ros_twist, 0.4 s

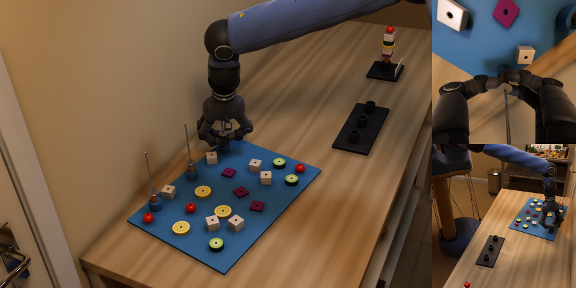R 484 -1030 46, 4 -28 -96, 100 -3 5, 2, tips 0 -16 158, 15 7 159, -15 11 161. Base. Camera 545 177 897, -3 -81 -58, -99 9 -8

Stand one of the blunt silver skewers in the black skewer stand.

twist: {linear: {x: -0.014, y: -0.002, z: 0.112}, angular: {x: 0.00, y: 0.00, z: 0.00}}
gripper: {position: 0.000}
thumb: {thumb_x: 0.000, thumb_y: 0.000, thumb_z: 0.000}
index: {index_x: 0.000, index_y: 0.002, index_z: 0.003}
middle: {middle_x: 0.000, middle_y: 0.000, middle_z: 0.000}
cmd_vel: {linear: {x: 0.000, y: 0.000}, angular: {z: 0.000}}
